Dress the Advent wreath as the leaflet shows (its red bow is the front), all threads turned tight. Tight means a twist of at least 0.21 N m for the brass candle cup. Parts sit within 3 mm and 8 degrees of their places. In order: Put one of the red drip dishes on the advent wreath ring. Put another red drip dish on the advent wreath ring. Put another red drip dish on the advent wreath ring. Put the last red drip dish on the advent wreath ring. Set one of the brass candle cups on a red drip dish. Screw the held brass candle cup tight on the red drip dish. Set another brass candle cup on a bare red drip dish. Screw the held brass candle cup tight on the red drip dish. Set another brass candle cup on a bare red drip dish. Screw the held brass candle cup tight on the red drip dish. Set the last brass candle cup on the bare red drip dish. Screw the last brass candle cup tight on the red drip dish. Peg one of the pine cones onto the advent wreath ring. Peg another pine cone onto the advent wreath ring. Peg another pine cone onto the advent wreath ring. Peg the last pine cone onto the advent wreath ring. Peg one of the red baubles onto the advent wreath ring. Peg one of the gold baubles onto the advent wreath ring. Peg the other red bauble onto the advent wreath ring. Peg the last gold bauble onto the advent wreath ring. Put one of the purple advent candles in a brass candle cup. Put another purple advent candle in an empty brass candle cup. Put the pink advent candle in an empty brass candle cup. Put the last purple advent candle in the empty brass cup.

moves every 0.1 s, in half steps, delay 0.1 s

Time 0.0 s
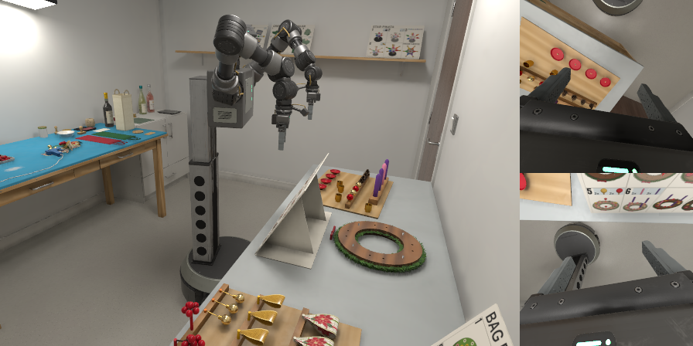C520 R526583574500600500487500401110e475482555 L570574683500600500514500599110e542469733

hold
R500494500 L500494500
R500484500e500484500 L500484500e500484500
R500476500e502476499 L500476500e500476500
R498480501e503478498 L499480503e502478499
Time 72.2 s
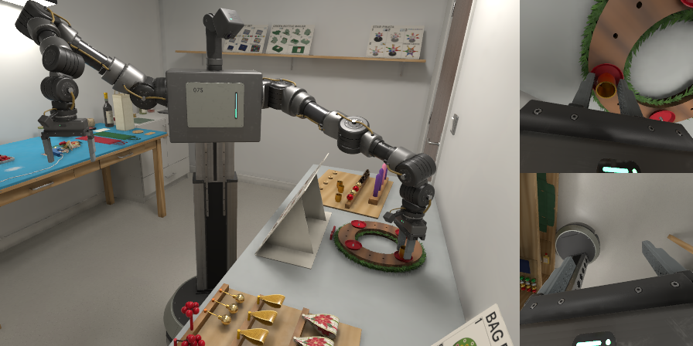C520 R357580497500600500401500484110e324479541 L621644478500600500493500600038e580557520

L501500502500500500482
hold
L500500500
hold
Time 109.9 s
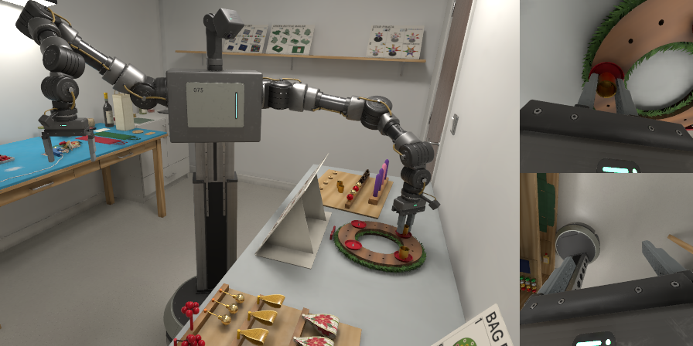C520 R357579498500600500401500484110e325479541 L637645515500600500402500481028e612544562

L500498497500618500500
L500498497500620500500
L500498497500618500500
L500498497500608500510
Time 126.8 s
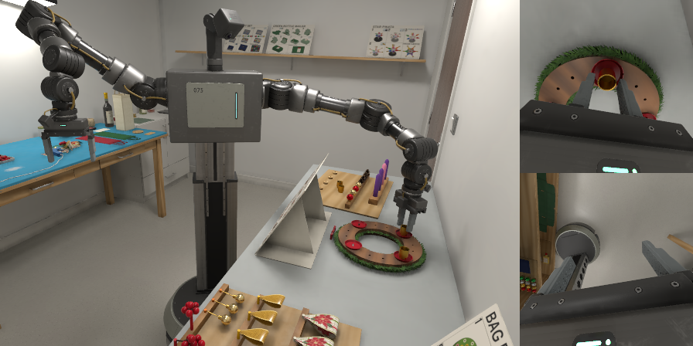C520 R357579497500600500401500484110e325479541 L637639515500600500530500405037e613548565

L475470591500468500500
L472486603500464500507
L470498607501460502500
L470500604500460503500
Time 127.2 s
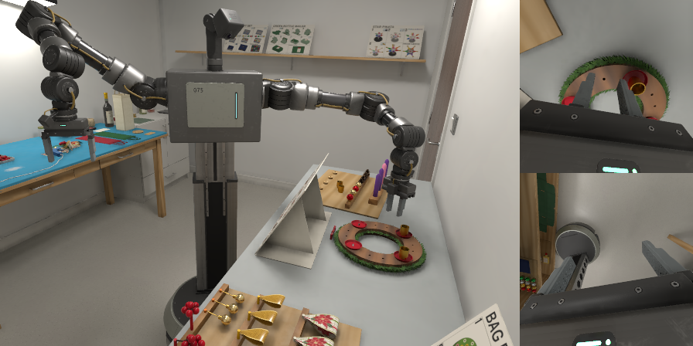C520 R357579498500600500401500484110e325479541 L632634533501600500551499414044e617542585

L468500605500460503500
L467500607500460500500
Re502500499 L467500607500460500500e488468591
L470500607500460503500
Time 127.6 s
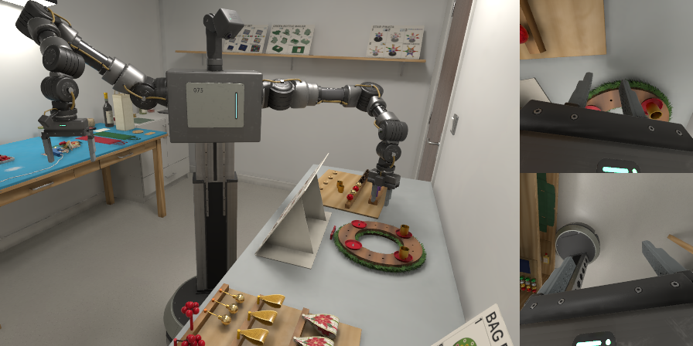C520 R357579498500600500401500484110e325479541 L624634557501600500576499435044e616534609

L470500604500460503500
L470500607501460502500
L469500605500460500500
L470500604500462500500e464470586
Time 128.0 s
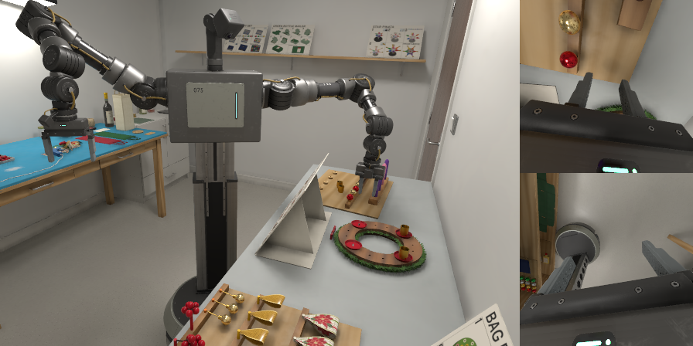C520 R357579498500600500401500484110e325479541 L619634576500600500589500455044e613529622

L470500607500462500500
L469500605498460501500
L470502607500460503500
L470504604501460502500e449478575
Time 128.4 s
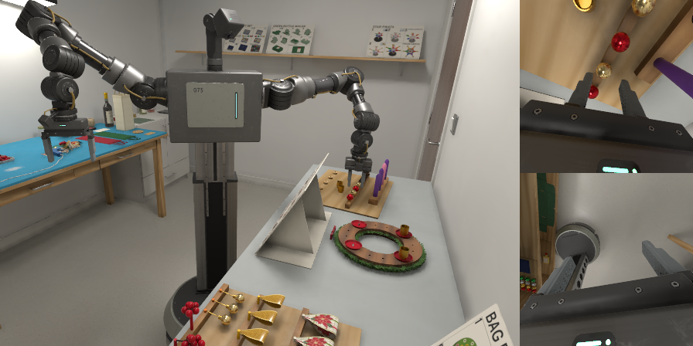C520 R357579498500600500401500484110e325478541 L613634597500600500598500482044e605522639

L471510601500462500500
L473520597500462500500
L479534573500468500500
L486542545500474500500
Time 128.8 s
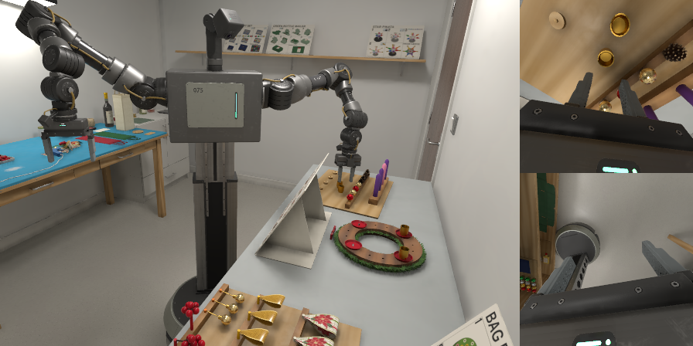C520 R357579498500600500401500484110e325479541 L607637617500600500600500508044e594519653

L494530519500486500500
L501512504
hold
hold
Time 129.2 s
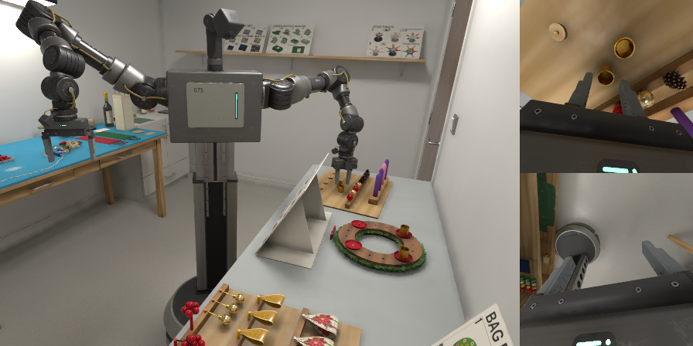C520 R357579497500600500401500484110e325479541 L606642621500600500599500517044e593522656

hold
L497514502
L497528502
L498532501
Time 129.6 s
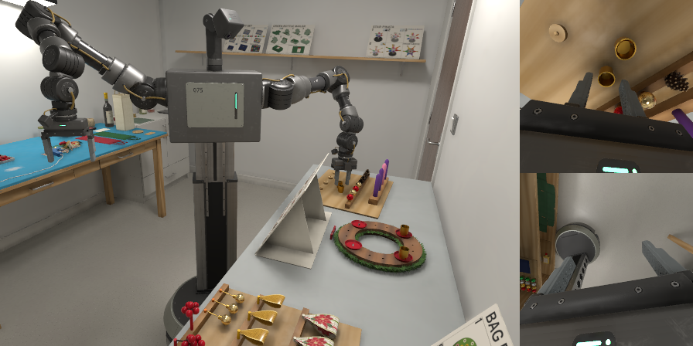C520 R357580498500600500401500484110e325478541 L605644621500600500599500517044e593523655

L500524500
L500518500e501518502
L497516500
hold
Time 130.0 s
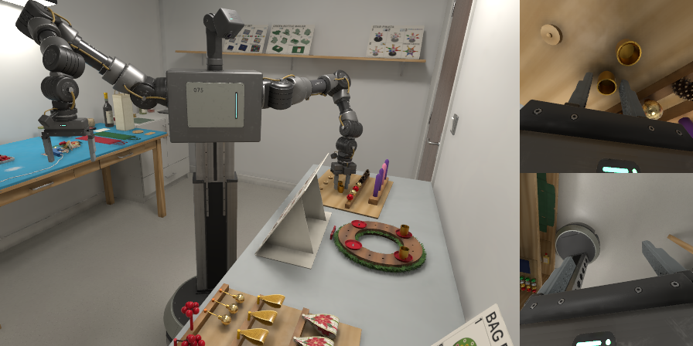C520 R357579498500600500401500484110e325478541 L605649621500600500599500517044e594527655

L500504500
hold
L500500500500498500460
L500500500500498500460
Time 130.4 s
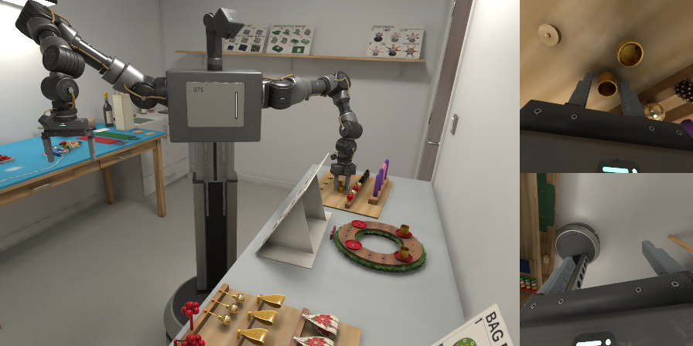C520 R357579498500600500401500484110e324478541 L605650621500600500599500517044e594529655

L500500500500500500460
L500500500500500500460
L500500500500500500471
hold
